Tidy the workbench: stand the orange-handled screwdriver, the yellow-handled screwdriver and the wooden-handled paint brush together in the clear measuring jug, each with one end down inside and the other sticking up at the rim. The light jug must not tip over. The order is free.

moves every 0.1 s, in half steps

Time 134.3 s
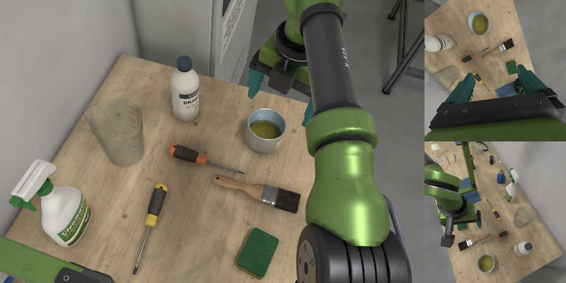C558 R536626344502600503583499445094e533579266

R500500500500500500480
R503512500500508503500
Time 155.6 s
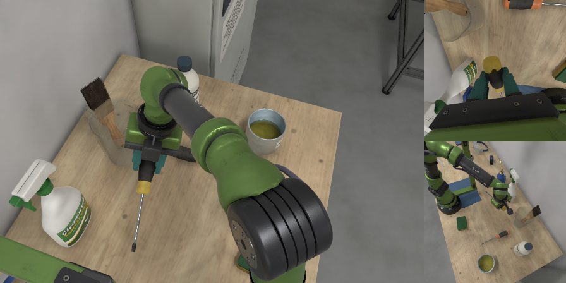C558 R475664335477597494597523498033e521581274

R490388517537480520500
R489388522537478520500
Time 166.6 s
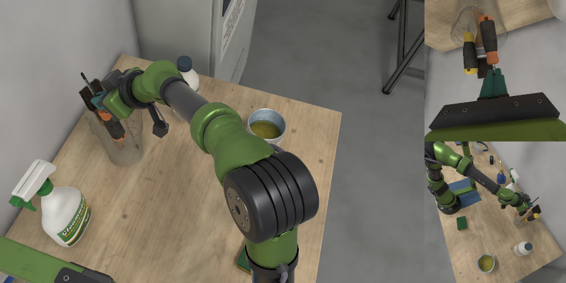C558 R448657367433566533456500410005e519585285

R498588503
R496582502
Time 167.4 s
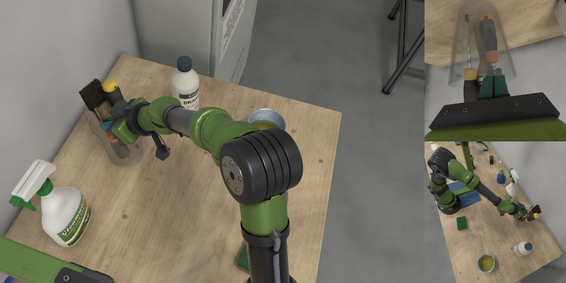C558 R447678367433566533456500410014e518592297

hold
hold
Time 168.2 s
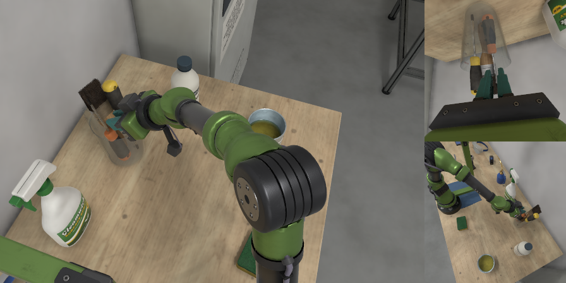C558 R455666363433567533456500410015e522586287

R544416471491500486540
R543414470490498480540
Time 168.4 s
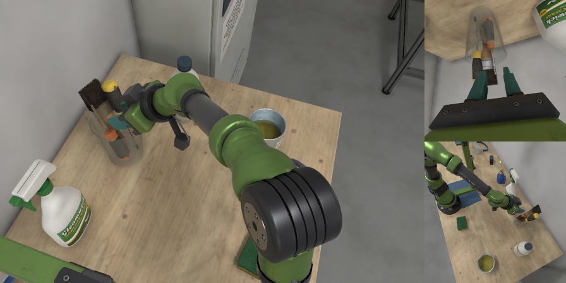C558 R460656360438572530456500410043e523583279

R542420471488500479540
R534438478490502480540
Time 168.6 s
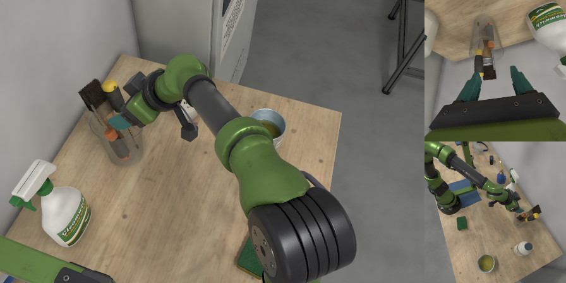C558 R464648357443578528456500410072e524581273

R524458485492500487529
R510478493
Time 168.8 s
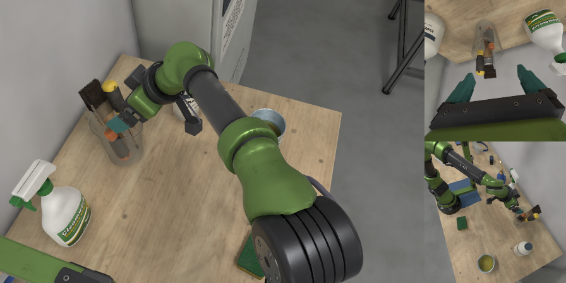C558 R466645356447580526456500410094e525580271

R504492498500500497500
hold
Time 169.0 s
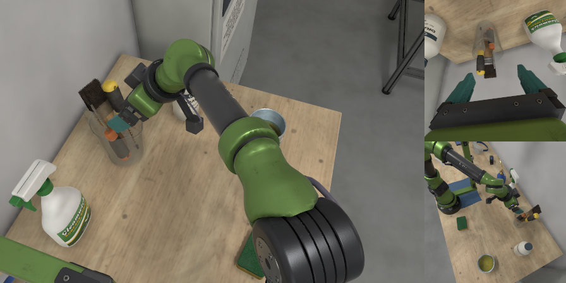C558 R466644356447581526456500410094e525580270

hold
hold
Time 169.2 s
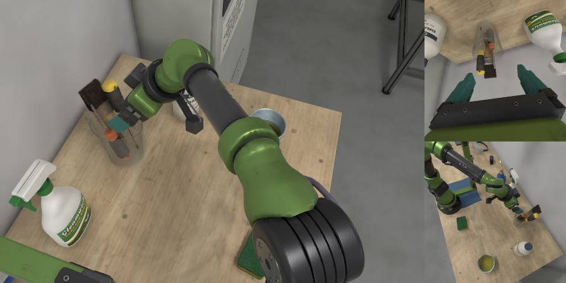C558 R466644356447581526456500410094e525580270

hold
hold
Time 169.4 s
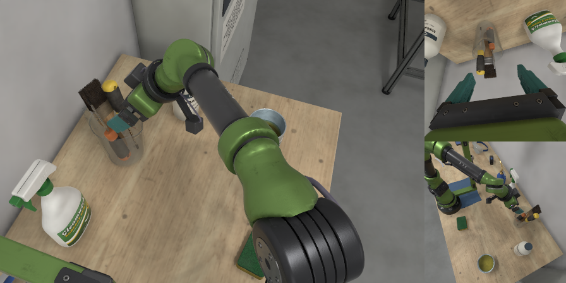C558 R466644356447581526456500410094e525580270

hold
hold
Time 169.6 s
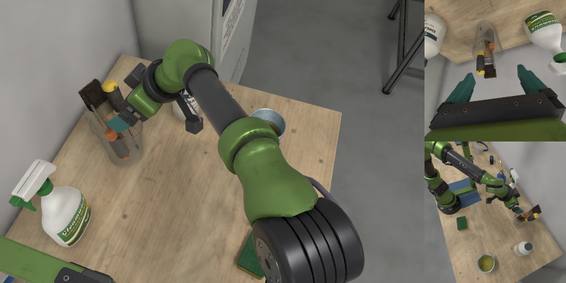C558 R466644356447581526456500410094e525580270

hold
hold
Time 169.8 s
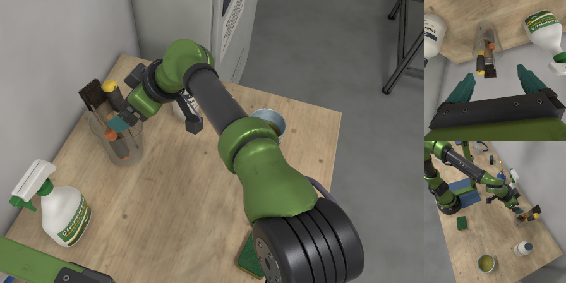C558 R466644356447581526456500410094e525580270

done
